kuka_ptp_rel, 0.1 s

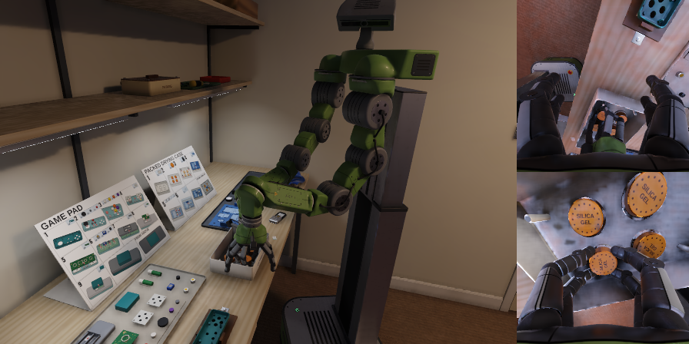R joints -46 31 14 38 149 100 -36, 448 185 27, 0 -1 -100, -62 -78 1, 21, tips 19 -18 146, 18 19 146, -18 18 145, -18 -18 145. L joints 20 -10 41 80 56 -142 -146, 445 331 115, 0 -1 -100, 100 -2 1, 125, tips 18 71 147, 18 -70 147, -18 -70 147, -18 71 147. Torso joints 802. Base. Camera 515 1129 730, -10 -93 -35, -100 9 3

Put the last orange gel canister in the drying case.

R: PTP_REL {A1 -0.02, A2 0.31, A3 -0.40, A4 -0.30, A5 0.23, A6 -0.50, A7 0.25}
R: GRIP(5.7)
R: SET_thumb({thumb_x -0.7, thumb_y -0.9, thumb_z 1.0})
R: SET_index({index_x 0.0, index_y 2.9, index_z 2.0})
R: SET_middle({middle_x 0.0, middle_y 1.8, middle_z 0.9})
R: SET_ring({ring_x 0.0, ring_y -2.0, ring_z 1.0})
L: GRIP(125.4)
